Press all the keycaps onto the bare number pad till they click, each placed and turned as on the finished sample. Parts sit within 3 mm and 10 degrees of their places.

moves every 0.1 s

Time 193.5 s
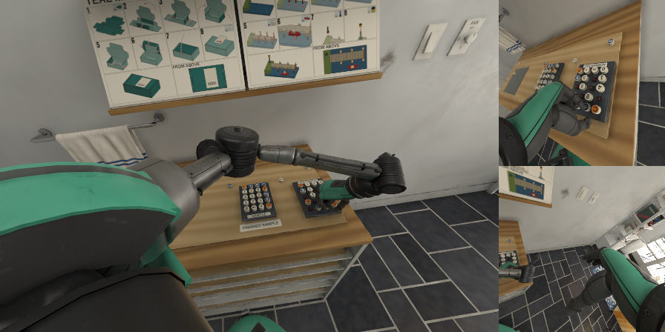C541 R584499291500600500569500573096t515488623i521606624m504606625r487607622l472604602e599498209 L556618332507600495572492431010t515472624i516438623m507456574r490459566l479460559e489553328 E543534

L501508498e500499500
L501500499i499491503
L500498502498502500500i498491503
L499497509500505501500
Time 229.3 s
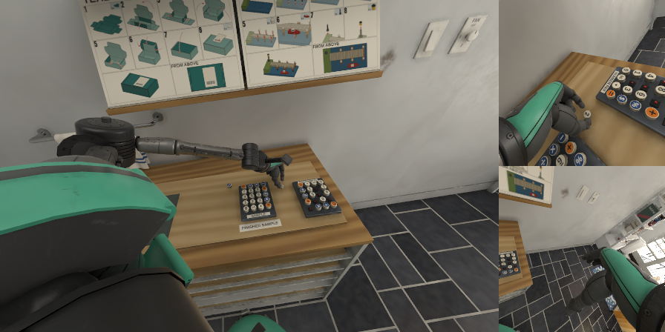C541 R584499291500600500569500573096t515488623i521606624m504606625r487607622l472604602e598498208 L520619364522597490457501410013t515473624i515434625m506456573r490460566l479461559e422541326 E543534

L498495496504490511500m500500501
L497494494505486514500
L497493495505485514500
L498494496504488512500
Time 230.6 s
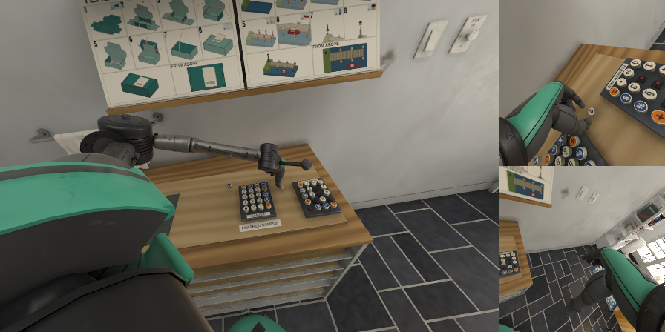C541 R584499291500600500569500573096t515488623i521606624m504606625r487607622l472604602e598498208 L519619364500600501467501406013t515473624i515434625m506456574r490460566l479461559e430542330 E543534

L503515504500510500500
L502516502
L501514500
L501509500
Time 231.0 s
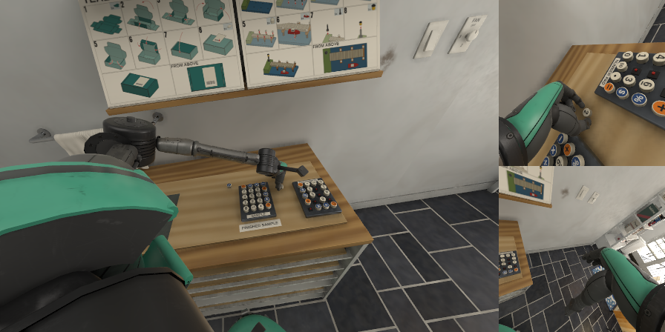C541 R584499291500600500569500573096t515488623i521606624m504606625r487607622l472604602e598498208 L520624365500600501459501409013t515473624i515434625m506456574r490460566l479461559e431544330 E543534

L500504500
hold
L499503500
hold
Lt500499500
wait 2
L499501500t500495500i500503500
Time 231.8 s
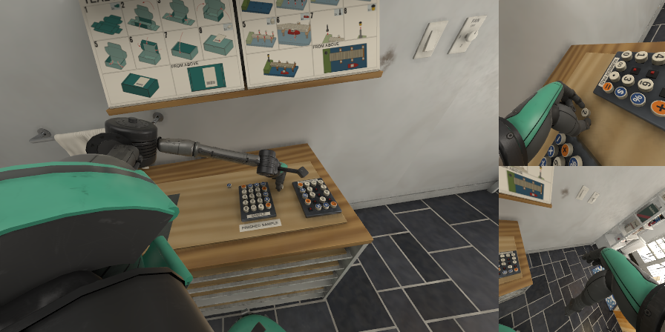C541 R584499291500600500569500573096t515488623i521606624m504606625r487607622l472604602e598498208 L521625365500600501459501409013t515473624i515434625m506456574r490460566l479461559e431544331 E543534

L500500500
Lt500495500i500503500
Lt500494500i500503501
L499496500500500500500t500494500i500503501e499496500
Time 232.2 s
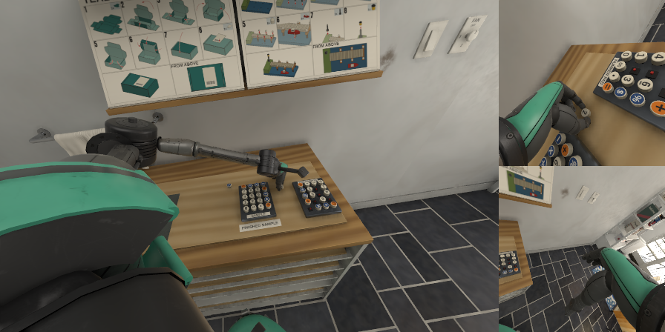C541 R584499291500600500569500573096t515488623i521606624m504606625r487607622l472604602e598498208 L521625365500600500459501409009t514471625i515437625m506456574r490460566l479461559e431544330 E543534

L499490500t500493499i500505500e498493500
L500482500t501497499i501505499
L501480500t501493498i501509497m500500499r500500499l500499499
L504483499500501500500t501489496i502513495m500500497r500500497l501500497
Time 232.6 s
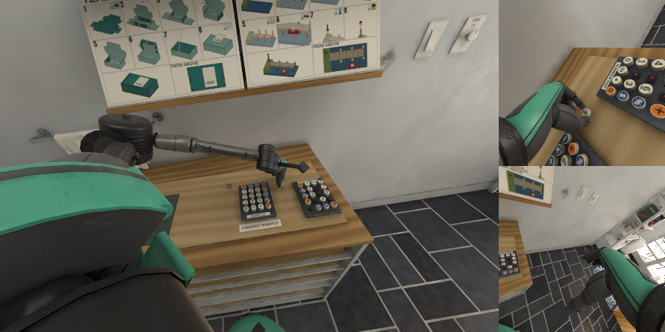C541 R584499291500600500569500573096t515488623i521606624m504606625r487607622l472604602e598498208 L521619365500600500459501409006t515468625i515439626m506456574r490460566l479461559e430541330 E543534

L507490497500502500500t501488496i502512496
L520491493500505500500m500500497r500500497l501500497
L534490489500509500500m500500497r500500497l501500497
L548489485500513500500m500500497
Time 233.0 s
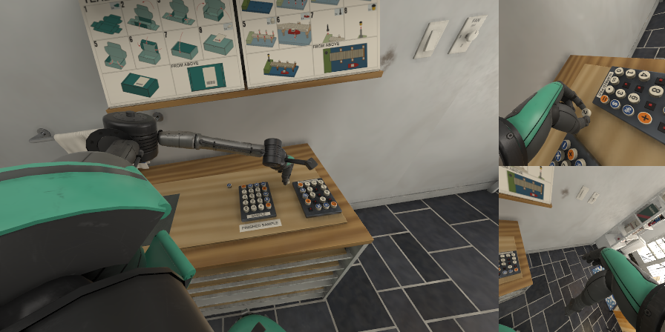C541 R584499291500600500569500573096t515488623i521606624m504606625r487607622l472604602e599498208 L528615362500600500453501412005t515468624i516440625m506456570r491460562l480461555e434541332 E543534

L554491483500515500500m500500497r499500497l500500498e539500511
L552496483500514500500e540500509
L543502486500512500500m500500497r500499497l500499498e535502506
L527506490500508500500e523504503
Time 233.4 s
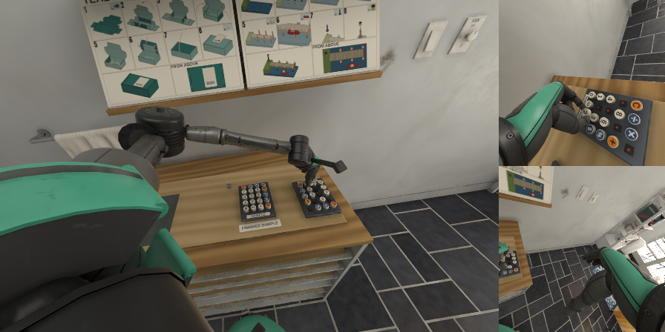C541 R584499291500600500569500573096t515488623i521606624m504606625r487607622l472604602e598498208 L548614356500600500437500422005t515468624i516439625m507456567r490460559l479461553e449541335 E543534

L514505495m500500497r500499498l500499499e512503501
L505502498500501499500
Lm500499497r499499499l500499499
hold
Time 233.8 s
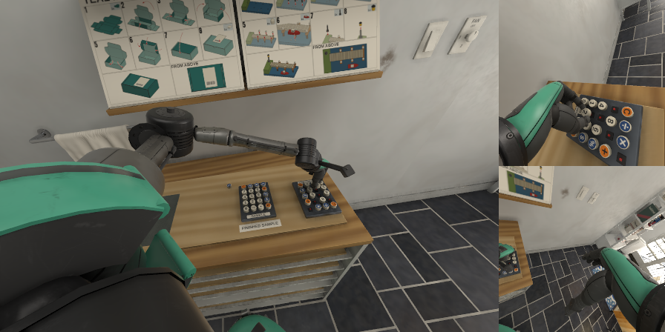C541 R584499291500600500569500573096t515488623i521606624m504606625r487607622l472604602e599498208 L552615354500600500434500425005t515468624i516439625m507456564r490459557l479460552e452542335 E543534

hold
Lr500499499l500499500
L500500500
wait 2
L500502501500498500500
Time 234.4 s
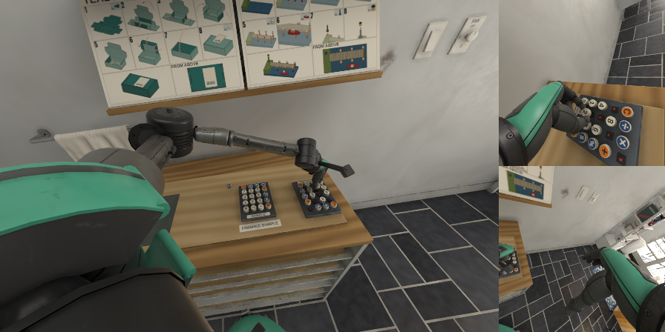C541 R584499291500600500569500573096t515488623i521606624m504606625r487607622l472604602e598498208 L552615354500600500434500425006t515468624i516439625m507455563r490458556l478458551e452542335 E543534

L500506502500496500500
L500509502
L500511500500498500500
L500509500
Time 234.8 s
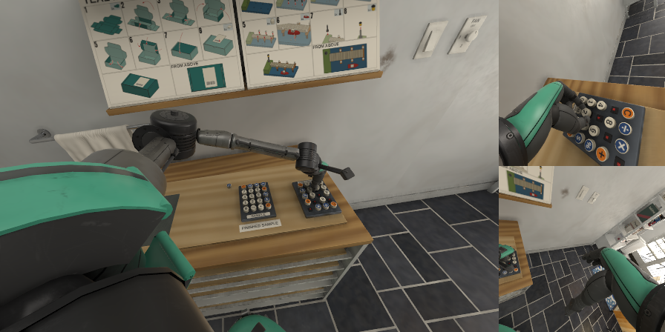C541 R584499291500600500569500573096t515488623i521606624m504606625r487607622l472604602e598498208 L552619355500600500438500422006t515468624i516439626m507455563r490458556l478458551e453544335 E543534

L500507500
L499504500
hold
hold
hold
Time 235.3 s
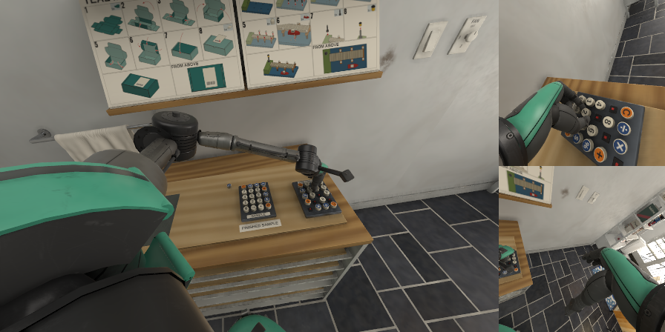C541 R584499291500600500569500573096t515488623i521606624m504606625r487607622l472604602e599498208 L552620355500600500438500422006t515468624i516439626m507455563r490458556l478458551e454545335 E543534

hold
L500500500t501494499i501505499
Lt500501500i500501500
L500499500i500499500
L499498500t500501500i500499500
L499494500t500502500i500498500
L499490500t500503500i500497500
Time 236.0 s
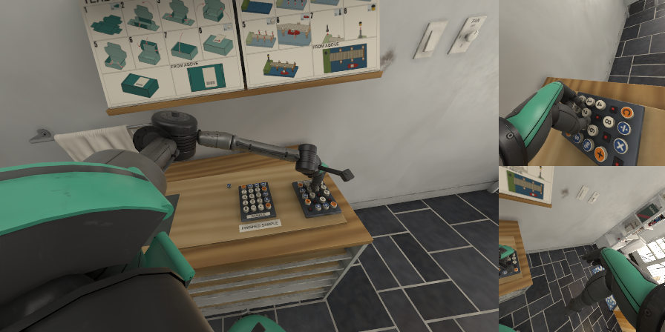C541 R584499291500600500569500573096t515488623i521606624m504606625r487607622l472604602e598498208 L552619355500600500438500422009t516470625i516437626m507455563r490458556l478458551e453544335 E543534

L498488498498500502500t499504499i499496499
L496490495495500504500t499502500m500501503r500501502l500501502
L494493493494500505500t500501500m500502507r500501504l501502503
L493499492495500504500m500501507l501502505
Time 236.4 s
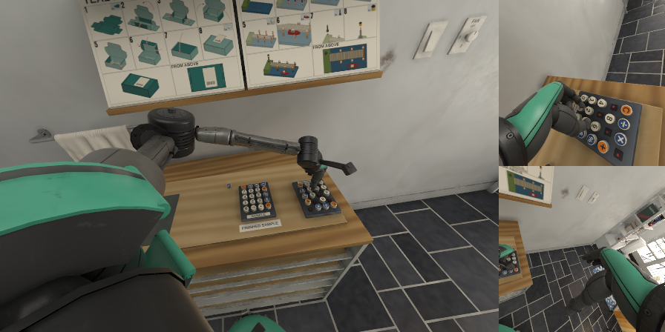C541 R584499291500600500569500573096t515488623i521606624m504606625r487607622l472604602e598498208 L550616353496600495438494422014t515473624i515434625m507456566r490459558l478459553e453543336 E543534

L496505494t500499500m500500503r500501506l500501503
L498510498m500500502
L500514500m500500502r500501505l500500502e504502500
L499518500i500500501r500500502
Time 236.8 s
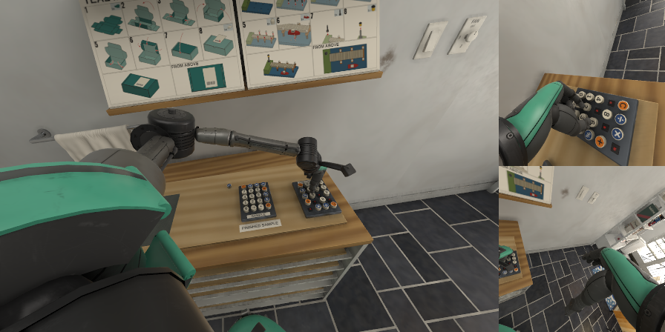C541 R584499291500600500569500573096t515488623i521606624m504606625r487607622l472604602e599498208 L549617352495600494438492422012t515473624i515435624m507457570r490460564l478460556e453543336 E543534

L498518498m499500502r500500502
Li499496502m499500502l500500502
Li499494502m500500502
Li499493503m500500502
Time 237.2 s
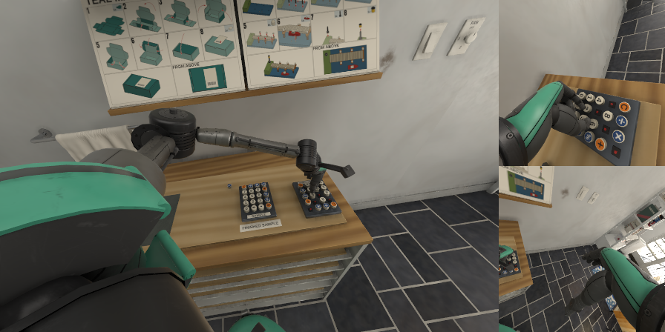C541 R584499291500600500569500573096t515488623i521606624m504606625r487607622l472604602e599498209 L550618354497600495438494422010t515473624i516438624m506457572r490460566l478461558e454543336 E543534

Ll501500501
L497512496i499491503
L497505496i499490503
L497501499497502503500i499490502
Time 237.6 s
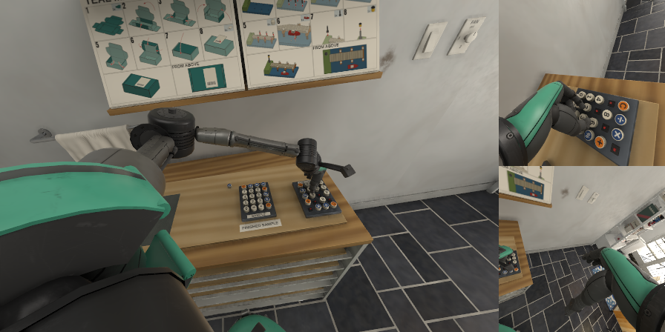C541 R584499291500600500569500573096t515488623i521606624m504606625r487607622l472604602e599498208 L549617352496600494438493422012t515472624i515435626m506457573r490460566l479461559e453543336 E543534

L496500504499504502500
L490498514501512500500
L481494528502523498500i499493501
L475492536502530497500i500499500e470489496
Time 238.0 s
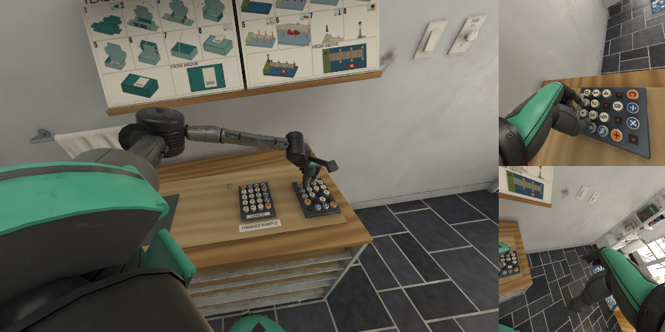C541 R584499291500600500569500573096t515488623i521606624m504606625r487607622l472604602e598498208 L544616359495600496422494437015t515472624i515428627m506457574r490460566l479461559e447542335 E543534

L475492535502531496500i500504499e475489496
L476494530502529496500i500506499m500500501
L476495528502528497500
L475497527502529498500
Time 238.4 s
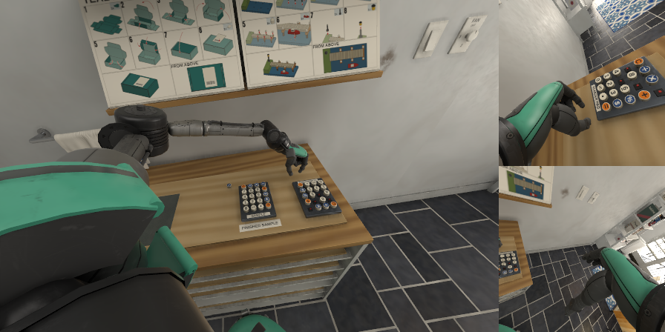C541 R584499291500600500569500573096t515488623i521606624m504606625r487607622l472604602e598498208 L535613372498600500404498473013t515472624i515433626m506457574r490460566l479461559e439539333 E543534

L474499524501531499500
L472500522500532499500
L470500521500535499500e511508502
L462500521500543500500e523508505
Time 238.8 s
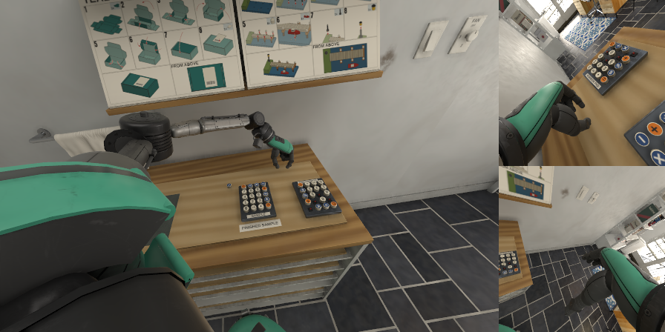C541 R584499291500600500569500573096t515488623i521606624m504606625r487607622l472604602e599498208 L523614381500600500402500518012t515472624i515433626m506457574r490460566l479461559e440543333 E543534

L454499519500551500500e534509506
L448499513500555500500e541509505
L445500506500556501500e543507503
L442500497500556502500e532503502
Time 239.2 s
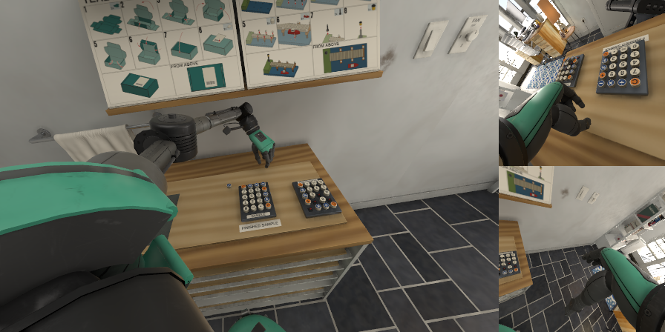C541 R584499291500600500569500573096t515488623i521606624m504606625r487607622l472604602e598497208 L502613385501600501440500580012t515472624i515433626m506457574r490460566l479461559e453546335 E543534

L440502489500556502500e509499501
L438503481500555502500
L439506475500553502500
L445507473500547502500
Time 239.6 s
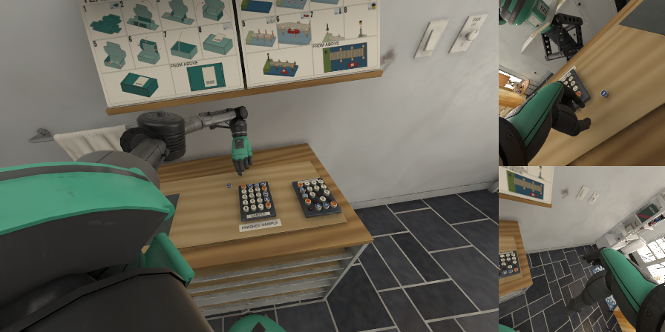C541 R584498291500600500569500573096t515488623i521606624m504606625r487607622l472604602e598497208 L479615378502600501508499600012t515472624i515433626m506457574r490460566l479461559e447544335 E543534

L456507475500537502500
L472505482500524501500
L485503490499512501500
L495501496499505501500
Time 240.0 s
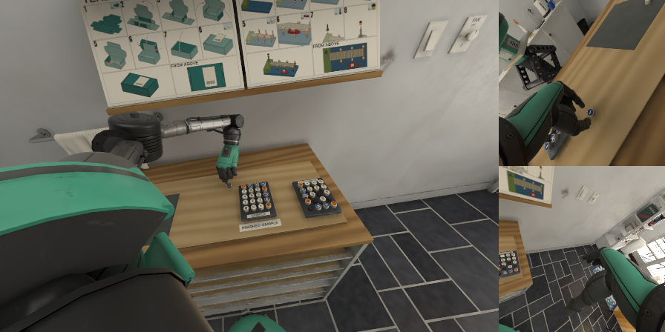C541 R584498291500600500569500573096t515488623i521606624m504606625r487607622l472604602e598497208 L468617373501600500536499593012t515472624i515433626m506457574r490460566l479461559e434542332 E543534

hold
hold
L500500500
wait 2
L500508497
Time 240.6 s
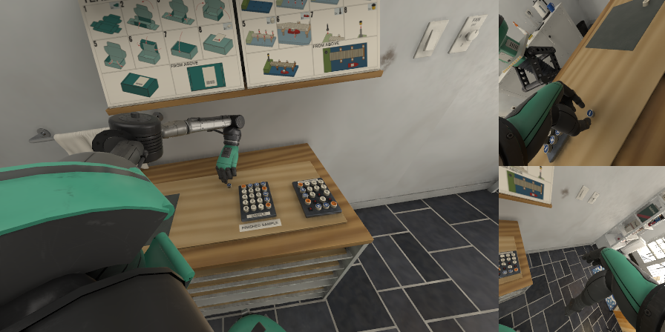C541 R584498291500600500569500573096t515488623i521606624m504606625r487607622l472604602e598497208 L468617372501600500537500593012t515472624i515433626m506457574r490460566l479461559e435542332 E543534

L500516494501501500500
L500520494500502500500
L499518497e505503501
L500514499
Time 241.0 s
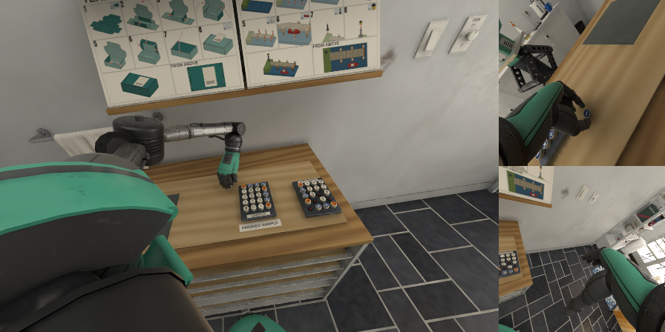C541 R584499291500600500569500573096t515488623i521606624m504606625r487607622l472604602e598497208 L468624371500600500539500592012t515472624i515433626m506457574r490460566l479461559e435544332 E543534

L500509500
hold
L500504500501500500500
L500504501
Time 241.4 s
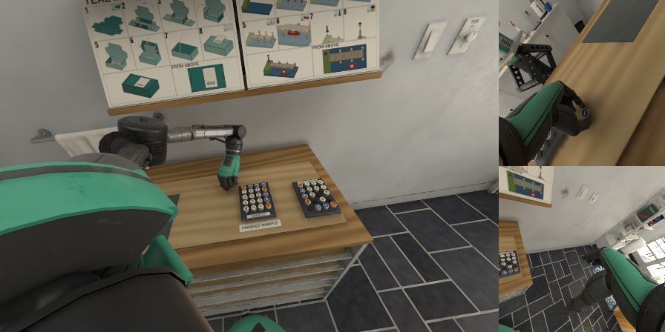C541 R584499291500600500569500573096t515488623i521606624m504606625r487607622l472604602e598498208 L468626371500600500539500592012t515472624i515435625m506457574r490460566l479461559e436545333 E543534

Li500499500
hold
hold
L500502502t500495500i500505500
L499501504
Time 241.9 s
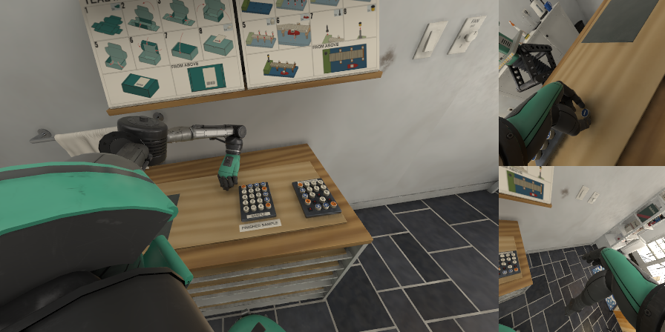C541 R584499291500600500569500573096t515488623i521606624m504606625r487607622l472604602e598498208 L468625371500600500539500592010t515470624i515434626m506457575r490460566l479461559e436544333 E543534

Lt500495500
L500501503t500495500i501508499
L500501501i501508500
Lt500499500i501504499
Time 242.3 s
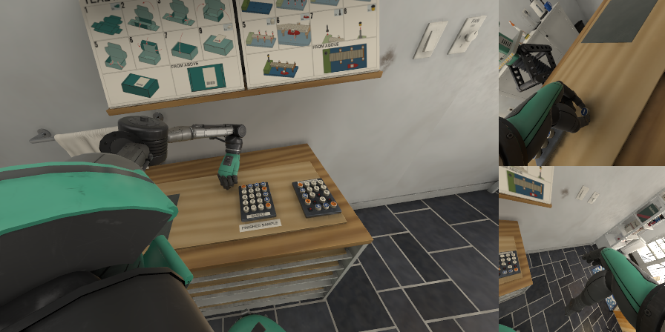C541 R584499291500600500569500573096t515488623i521606624m504606625r487607622l472604602e598498208 L468625371500600500539500592006t515467625i515436627m506457575r490460566l479461559e437544332 E543534

L500497501t500495498i501508497m500500499r500500499l500500499
L500491501t501490497i502511496m500500497r500500497l500500497
L500482500t502488496i502511497
L500479499t501487496m500500497r500500497l501500497
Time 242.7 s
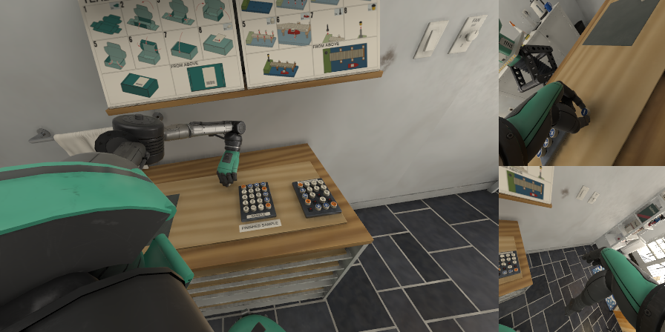C541 R584499291500600500569500573096t515488623i521606624m504606625r487607622l472604602e598498208 L468621371500600501539499592005t515467624i516438626m506457572r490460564l479461557e435543332 E543534

L503484498t501488496m500500497r500500497l501499498
L508490496500501500500m500500497r500500497l501499498
L522492489500503500500
L536490482500504500500t501490497i501512496m500500497r500500497l500500498
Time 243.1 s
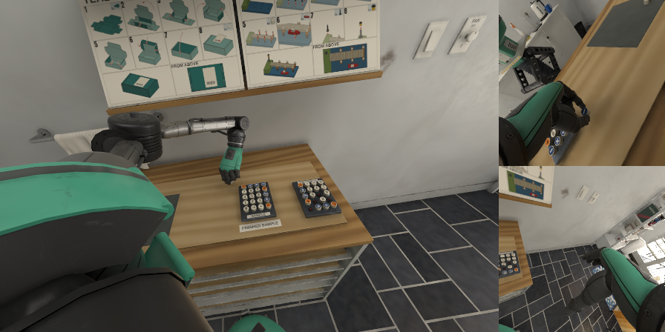C541 R584499291500600500569500573096t515488623i521606624m504606625r487607622l472604602e599498208 L474616369501600501541499591004t515466624i516437626m506457569r490460561l479460554e434542332 E543534

L551489475499506500500e518497506
L560490470499507500500e527497508
L565493468500508500500m500500497r500499498l500499498e534500508
L566496467500508500500e540503507
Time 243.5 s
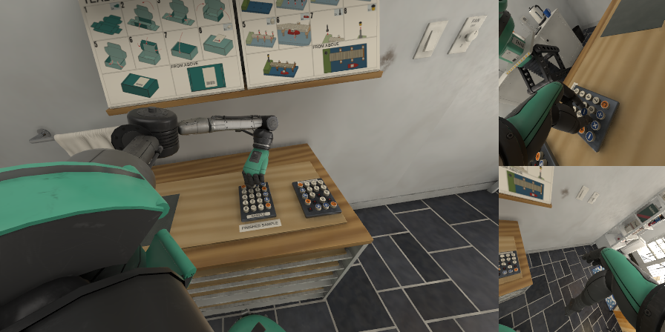C541 R584499291500600500569500573096t515488623i521606624m504606625r487607622l472604602e598498208 L497613357500600501550499587004t515466624i515438626m507456565r490460558l479459552e444541334 E543534

L566500467500508500500e545505505
L566501467500508500500m500499498r499499499l500499499e550505503
L565503467500508499500e553506499
L563504469500508499500e556507495
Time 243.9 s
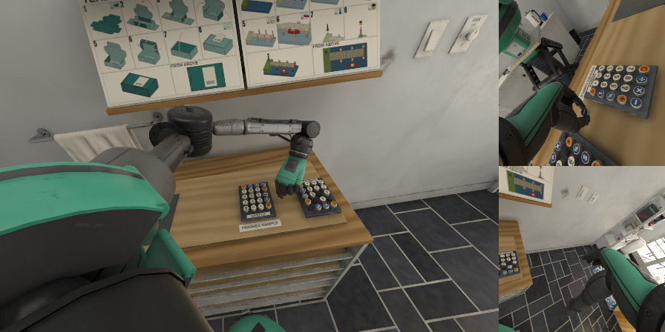C541 R584499291500600500569500573096t515488623i521606624m504606625r487607622l472604602e598498208 L523614343500600501560499580005t515466624i515438626m507455563r490459557l478458551e463543335 E543534

L556504472500507499500r500498499e551507491
L545505477500506500500e544507489
L529503485e528504491
L515502492500502499500
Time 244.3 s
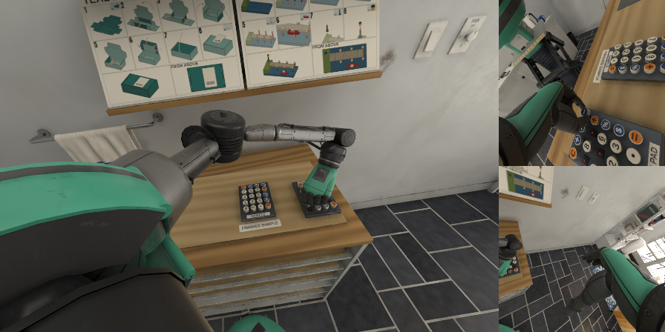C541 R584499291500600500569500573096t515488623i521606624m504606625r487607622l472604602e598498208 L539615335499600501565500576005t515466624i515438626m507455563r490457556l478458551e481546331 E543534

L505500498
hold
hold
hold
hold
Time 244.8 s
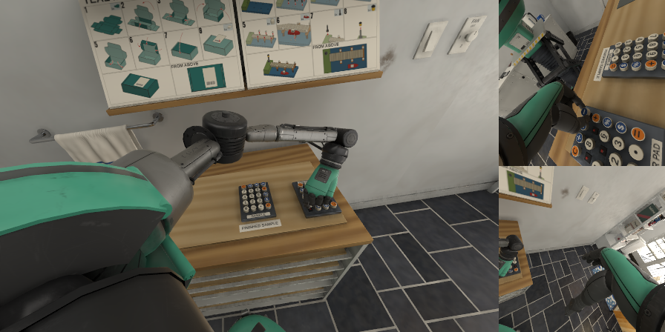C541 R584499291500600500569500573096t515488623i521606624m504606625r487607622l472604602e598498208 L540615334501600500565499576005t515466624i515438626m507455563r490457556l478458551e482546331 E543534

L502502498500503500500
L503505496500506500500
L503509496
L501511499500503500500
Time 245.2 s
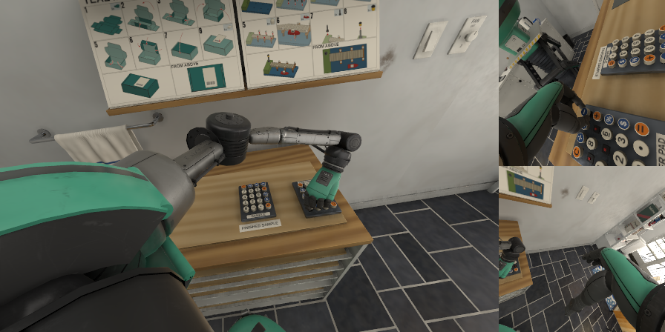C541 R584499291500600500569500573096t515488623i521606624m504606625r487607622l472604602e598498208 L541618333501600500569499572005t515466624i515438626m507455563r490457556l478458551e484547330 E543534

L500510500
L500507500
L500504500
hold
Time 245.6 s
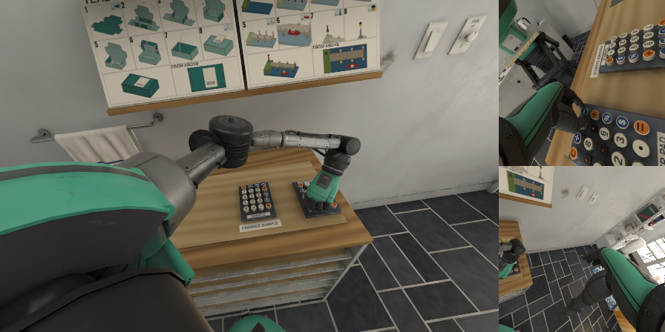C541 R584499291500600500569500573096t515488623i521606624m504606625r487607622l472604602e599498208 L542620333501600500570499571005t516466624i515437625m507455563r490457556l478458551e485548330 E543534

L500501500
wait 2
L500500500t500495499i501506499
L500499500t500501500i500501500
L500498500i500499500
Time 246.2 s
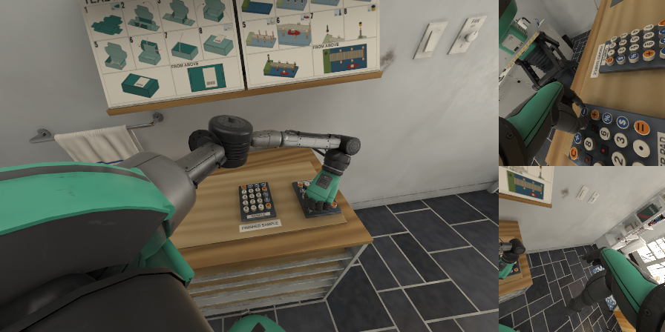C541 R584499291500600500569500573096t515488623i521606624m504606625r487607622l472604602e599498208 L541620333501600500570499571007t516467624i515437626m507455563r490457556l478458551e485548330 E543534

L500498500t500502500i500499500
L500494500t500502500i500498500
L500490500t500503500i500497500
L503488502503500498500
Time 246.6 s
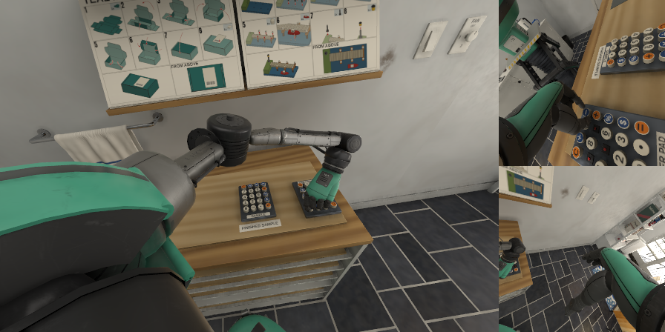C541 R584499291500600500569500573096t515488623i521606624m504606625r487607622l472604602e598498208 L541617333501600500570499571011t516470624i515434626m507455563r490457556l478458551e484547330 E543534

L505490504505500496500t500503500i500499500m500499503r500502504l500502504
L507494505505500495500t499502500m500502507r500501503l500501503
L507498505504500496500m500501508r500502507l501502506
L505505503r500500504l500500503
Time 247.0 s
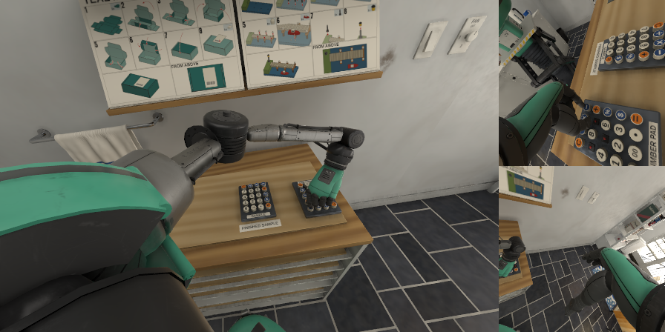C541 R584499291500600500569500573096t515488623i521606624m504606625r487607622l472604602e599498208 L545616335507600507570490571012t515472624i515433626m507457570r490459561l478460556e483545331 E543534

L502510501501500499500m500500505r500500504l500500503
L500515500m500500502r500500502l500500502e502503499
L499518501m500500502r500500502
L500518502
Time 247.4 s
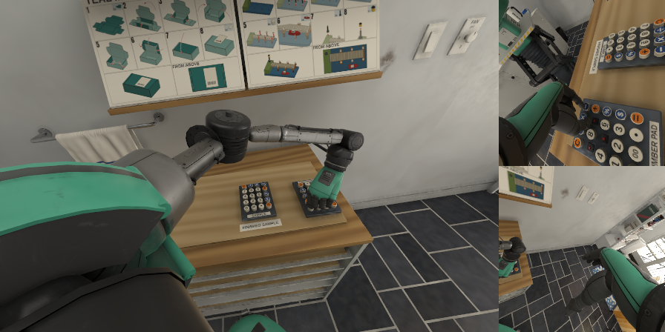C541 R584498291500600500569500573096t515488623i521606624m504606625r487607622l472604602e599498209 L545617336507600507570490571011t515472624i516436624m507457573r490459565l478460558e485546332 E543534

L501518503r500501501
Lr500501501l501501501
Li499496501
hold
L501513503i499495502
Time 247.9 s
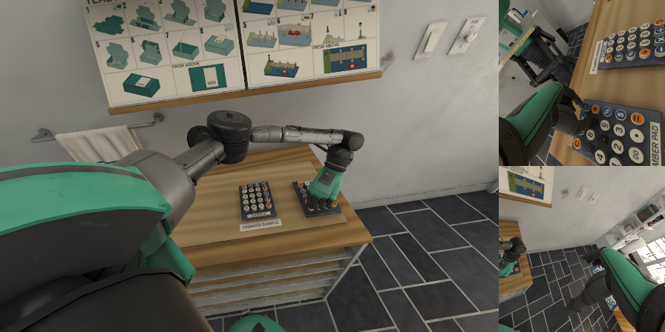C541 R584498291500600500569500573096t515488623i521606624m504606625r487607622l472604602e599498209 L545617336506600506570491571011t515472624i515436624m507457574r490460566l479461559e485546331 E543534

L501505503
L502501503501499498500i499494503
L501501502501496499500
L500501500499489500500
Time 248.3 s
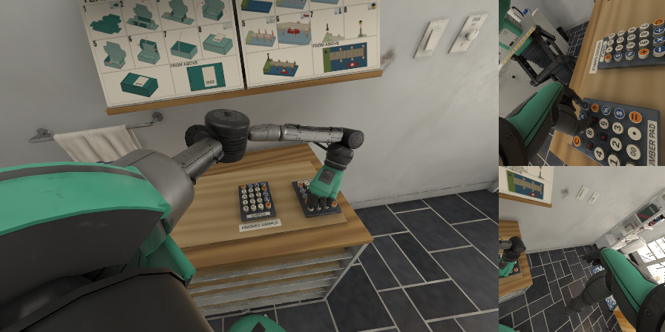C541 R584499291500600500569500573096t515488623i521606624m504606625r487607622l472604602e598497208 L545616336506600507569491572013t515472624i515433626m507457574r490460566l479461559e484545331 E543534

L500500500497480502500
L501498500496469502500
L501496501495459502500i499499500e482503505
L500495501495454501500i500502499e470501507
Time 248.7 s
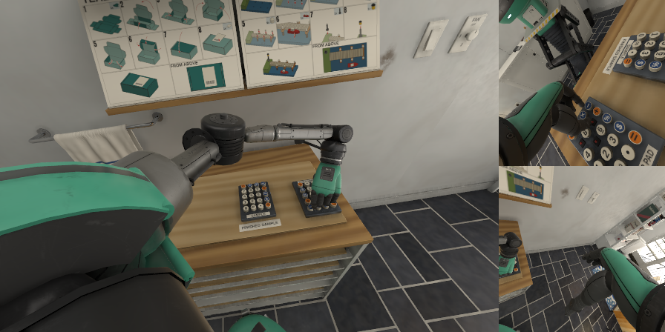C541 R584498291500600500569500573096t515488623i521606624m504606625r487607622l472604602e598497208 L545616335501600504536496593014t515472624i514431627m507457574r490460566l479461559e480547331 E543534

L499494500497452500500i501503499e463499509
L499494499498456499500e459499508
L499494499499462499500e462498506
L500496499499472499500e470499503
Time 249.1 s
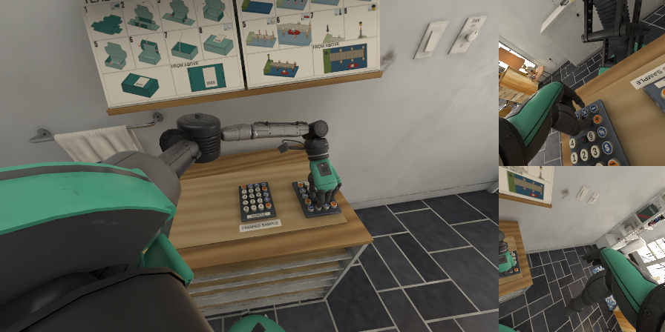C541 R584499291500600500569500573096t515488623i521606624m504606625r487607622l472604602e599498208 L545614336500600501477499597013t515472624i515433626m507457574r490460566l479461559e466547335 E543534

L500497500500483499500e482498502
L500500500500492500500
L500500500
hold
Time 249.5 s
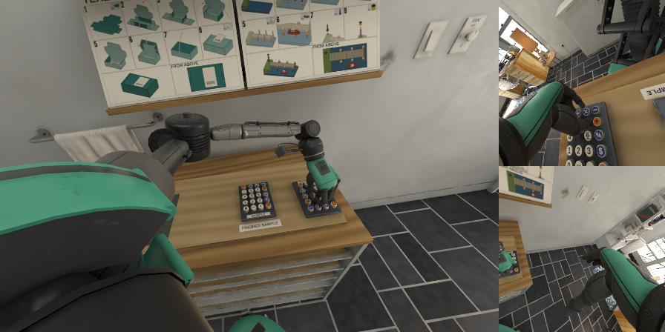C541 R584499291500600500569500573096t515488623i521606624m504606625r487607622l472604602e598498208 L545613336500600501461499592013t515472624i516433626m507457574r490460566l479461559e461546335 E543534

hold
Le499506499
Le498515497
Le497522495
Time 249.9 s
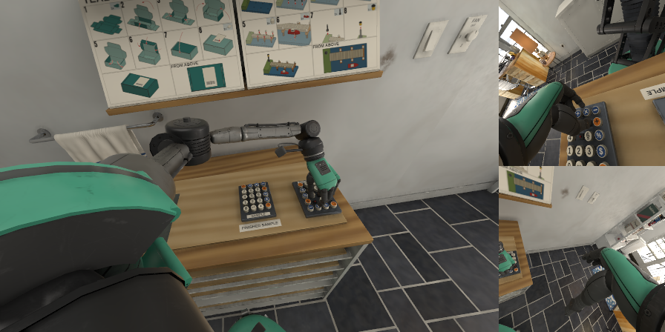C541 R584499291500600500569500573096t515488623i521606624m504606625r487607622l472604602e598498208 L545613336500600501462500592013t515472624i516433626m507457574r490460566l479461559e461549335 E543534

Le498525494
Le499526493
L501500499e501526492
Le502525491
